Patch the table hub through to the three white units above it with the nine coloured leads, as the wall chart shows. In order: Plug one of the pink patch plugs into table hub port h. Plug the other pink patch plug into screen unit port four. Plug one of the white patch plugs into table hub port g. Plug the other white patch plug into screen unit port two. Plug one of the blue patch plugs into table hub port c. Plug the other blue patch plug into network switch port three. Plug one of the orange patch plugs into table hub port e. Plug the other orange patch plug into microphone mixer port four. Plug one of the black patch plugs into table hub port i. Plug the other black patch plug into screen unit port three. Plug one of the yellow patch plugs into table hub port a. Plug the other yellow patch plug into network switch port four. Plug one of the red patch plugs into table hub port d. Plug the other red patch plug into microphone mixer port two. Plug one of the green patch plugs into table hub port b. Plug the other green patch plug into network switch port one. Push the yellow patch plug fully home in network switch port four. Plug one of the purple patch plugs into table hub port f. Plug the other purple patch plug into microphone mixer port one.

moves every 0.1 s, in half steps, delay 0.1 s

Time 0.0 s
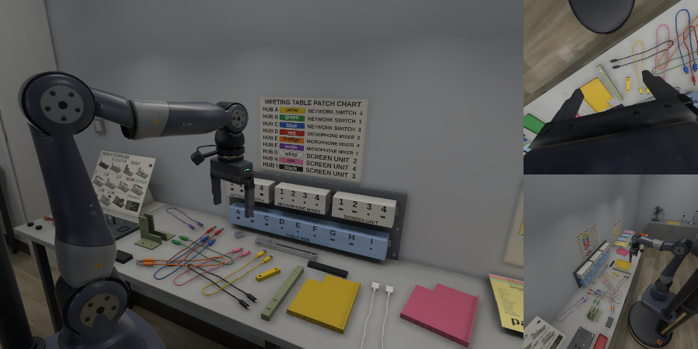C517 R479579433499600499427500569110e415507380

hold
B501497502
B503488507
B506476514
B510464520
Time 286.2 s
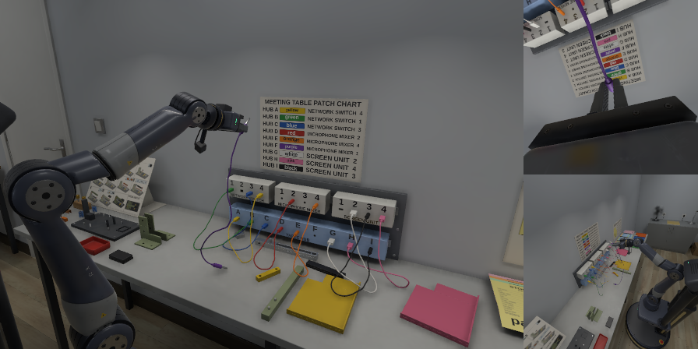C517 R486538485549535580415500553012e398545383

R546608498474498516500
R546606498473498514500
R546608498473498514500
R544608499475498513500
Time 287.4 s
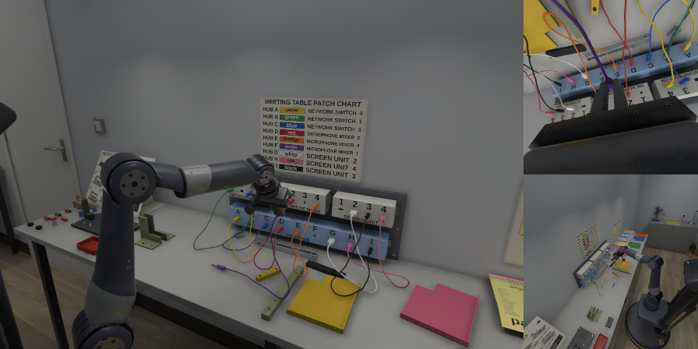C517 R515611487527582551412500547012e431549409

R535588523491500505500
R534582528
R532576532497500499500
R533566531
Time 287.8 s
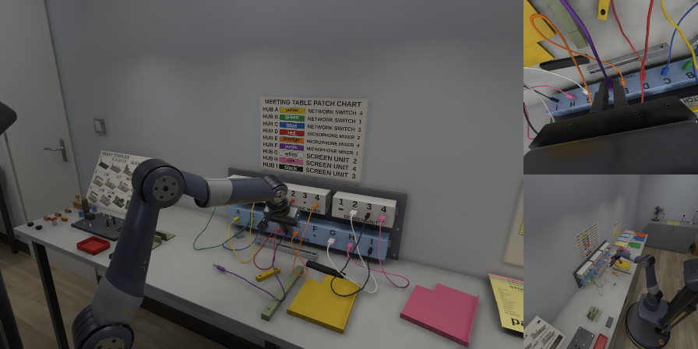C517 R523629493525585547412500547012e442555418

R538554531500500500500
R543540532
R545530531
R542526530500500500500
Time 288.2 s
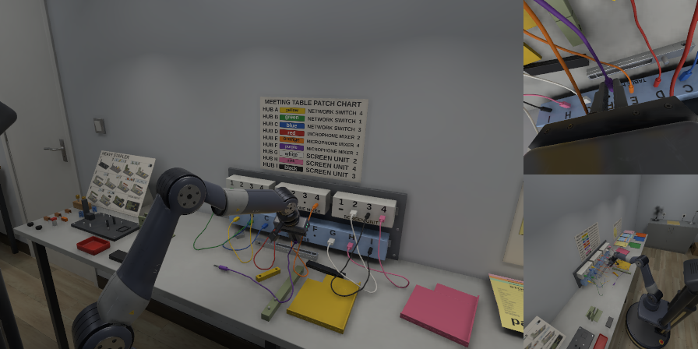C517 R531639500525585547412500547012e450561424

R537524529
R531520530
R524518527
R512510516
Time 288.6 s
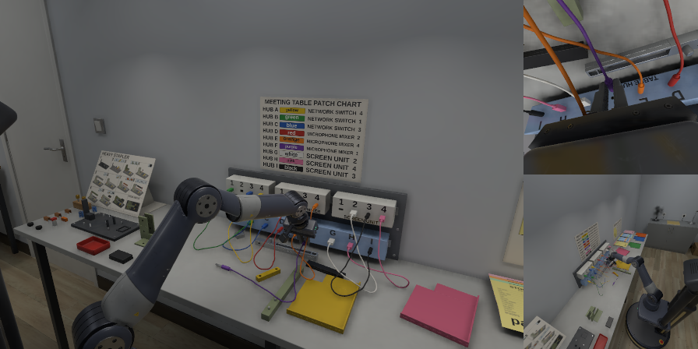C517 R539645507524585547412500547012e459571431

hold
R499496498
hold
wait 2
R499496498
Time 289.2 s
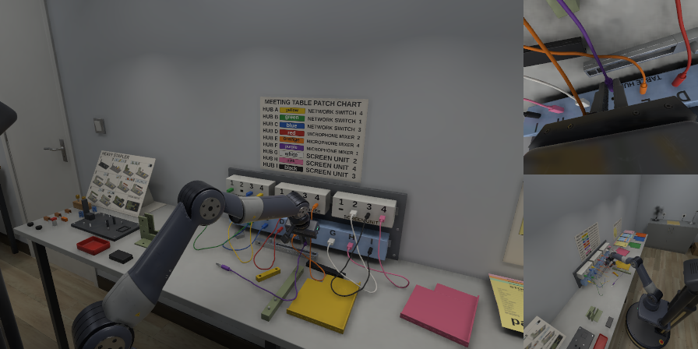C517 R540645508525585547412500547012e460572431

R496494498
hold
hold
hold
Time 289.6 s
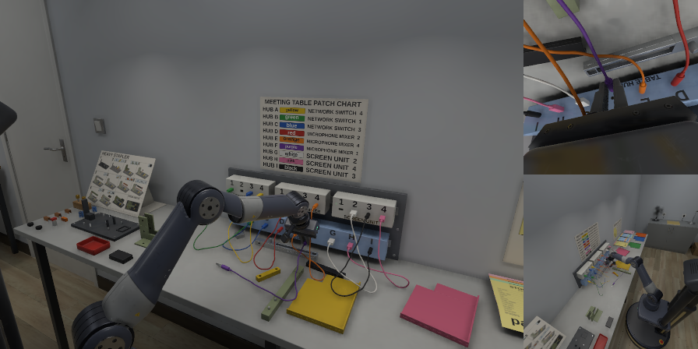C517 R539645507525585547412500547012e459571431

hold
hold
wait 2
R506498501
R514496503
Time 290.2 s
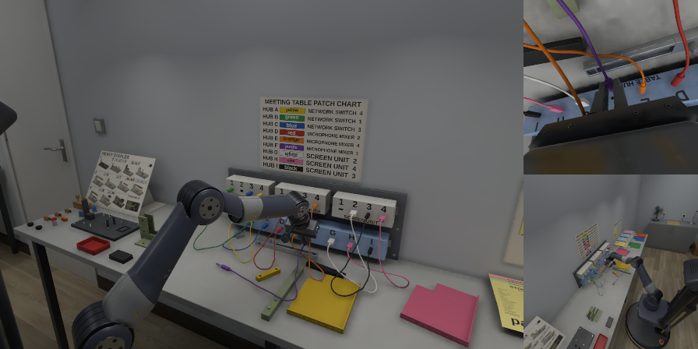C517 R539645508525585547412500547012e459572431

R515496502498502501500
R514496503
R510498505
R506500506
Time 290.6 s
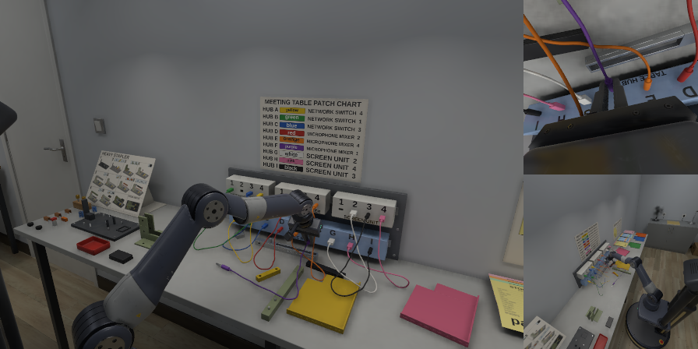C517 R543644509525585546412500547012e462574433

R504502507
R504502507
R503500508
R503498508
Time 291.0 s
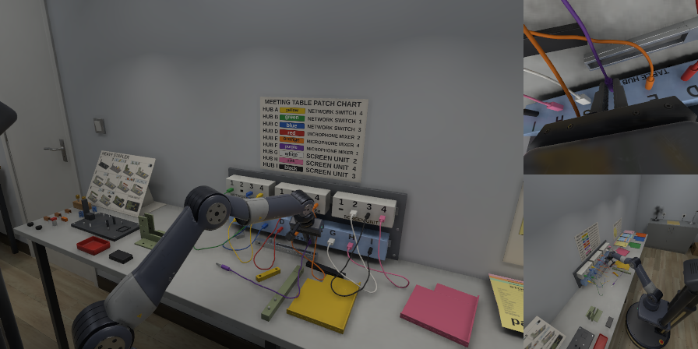C517 R544645510524585546412500547012e463576434

R506498513
R510498520
R512498523
R515498528
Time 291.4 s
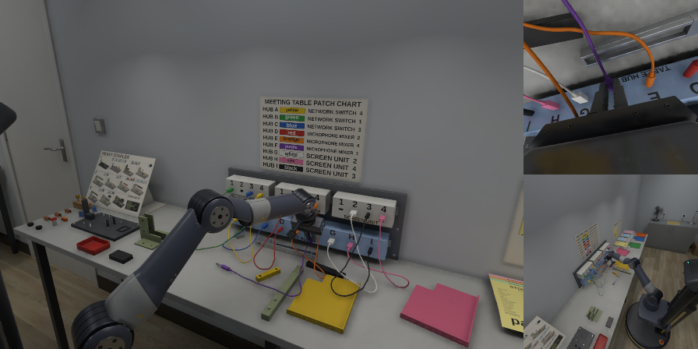C517 R546645513524586546412500547012e465579436

R517496532
R518498536
R515498528
hold
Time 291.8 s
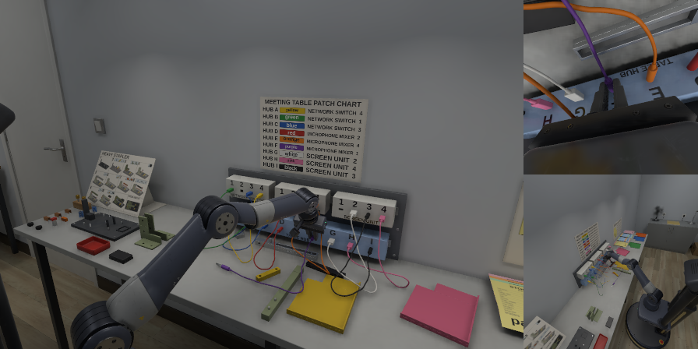C517 R547645517523585547412498547012e468585438

hold
R501498506
R498498497
R497498495
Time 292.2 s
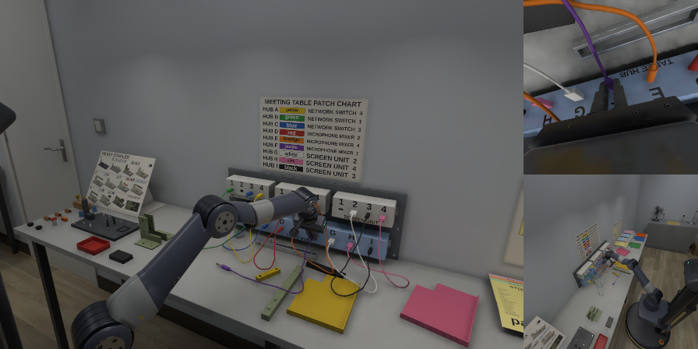C517 R547645517524586546412499548012e467584439

hold
hold
R497498499
R498498501500500500516
hold
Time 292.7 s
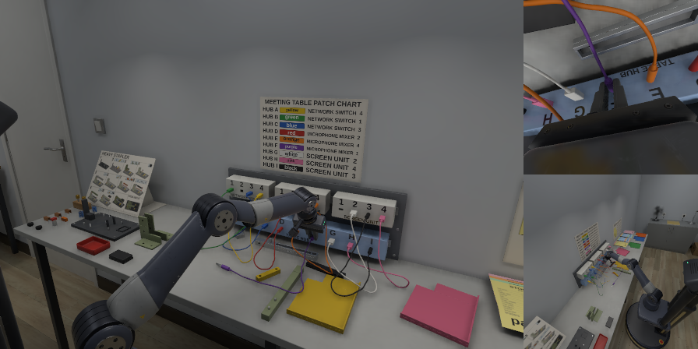C517 R547645517525585546412500548018e467583438

hold
hold
R500492496
R493474485
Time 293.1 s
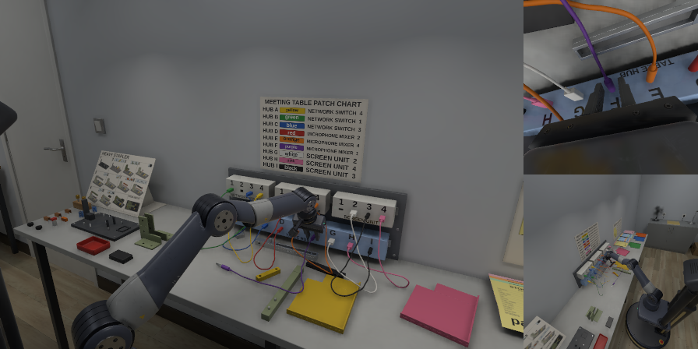C517 R547645517525585546412500548028e466583438

R485452472
R474428455502498499500
R467400438505496497500
R457388426507494496500
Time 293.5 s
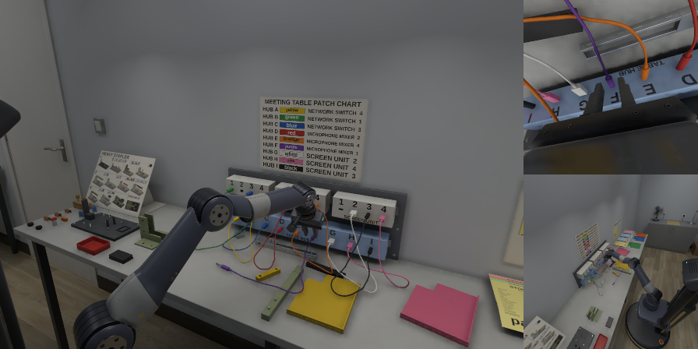C517 R542632508524586546411500546028e460572431

R449416437502490499500
R435428448500478500500
R418440462500462500500
R413462481500452500500
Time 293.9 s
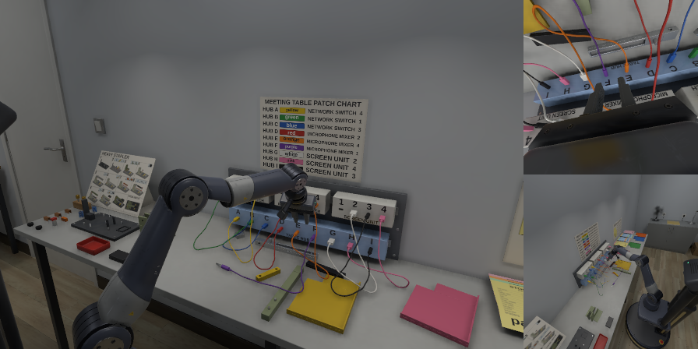C517 R531617498518585549406500535028e452562423

R416482498500448500500
R418498508498448501500
R418504508498446501500
R416514505500446500500
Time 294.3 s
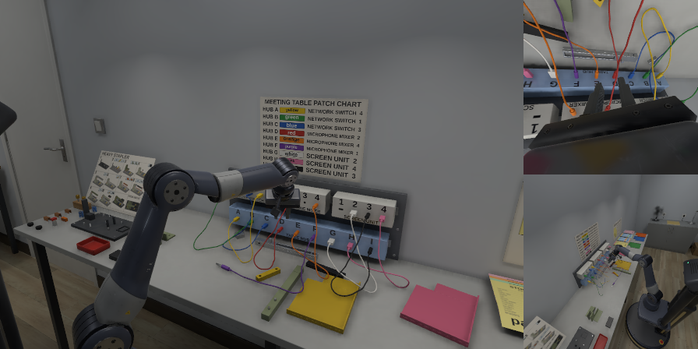C517 R513614498499585552400500497028e445556418

R416522498500448500500
R418534489500450500500
R422544485501454502500
R427550481501460502500
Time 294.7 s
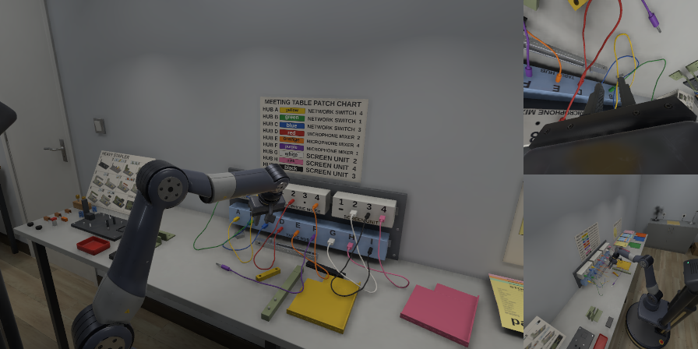C517 R493621496477585548410500456028e441554418

R431554477500464500500
R433554475498466501500
R435554474498466501500
R435556474500464500500
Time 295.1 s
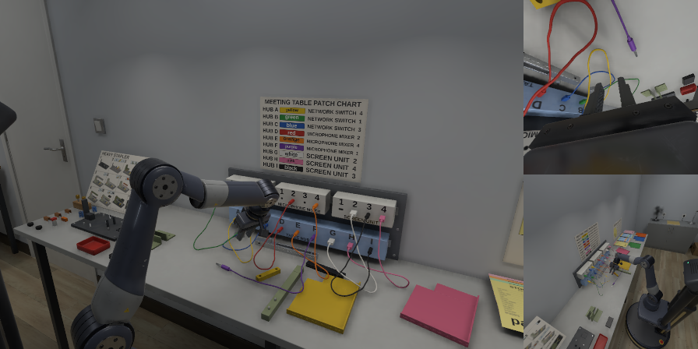C517 R478633492465585539425500433028e438553418

R438554475500466500500
R447546479500472500500
R462534484500478500500
R478518490
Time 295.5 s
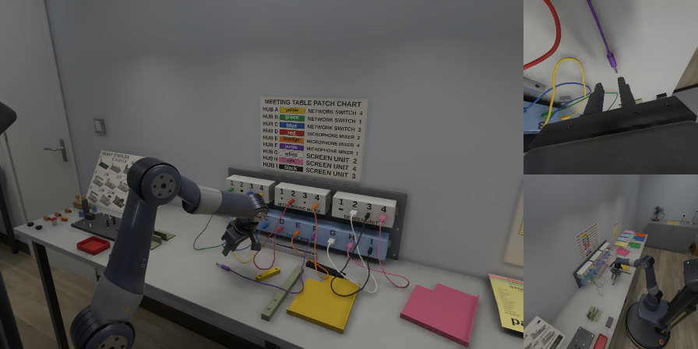C517 R466644487457585531442500419028e437553419

hold
hold
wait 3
R502500499
hold
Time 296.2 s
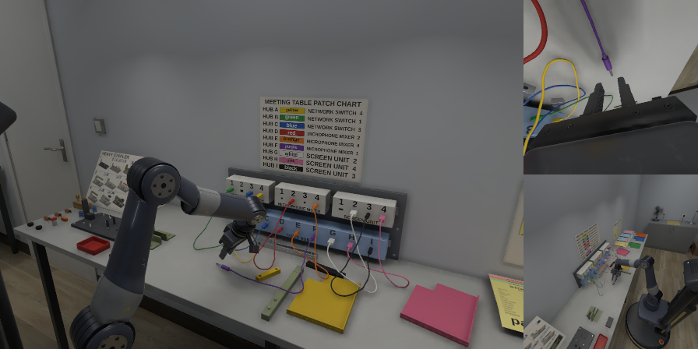C517 R465644487457585531442500418028e436553419

hold
hold
R497522499
R496546500500498500500
R497552499
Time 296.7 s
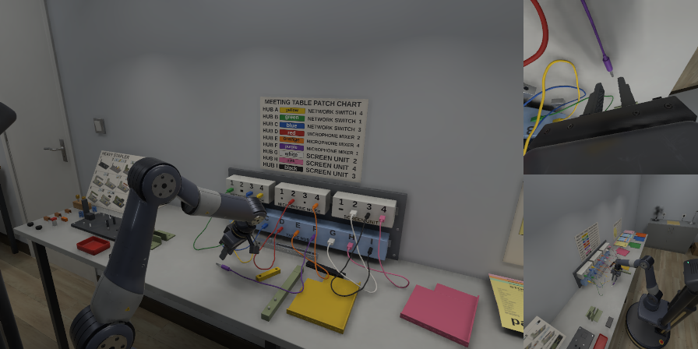C517 R465648487456585531443500418028e438554421

R499546498
R499534498
R499522498
R499510498
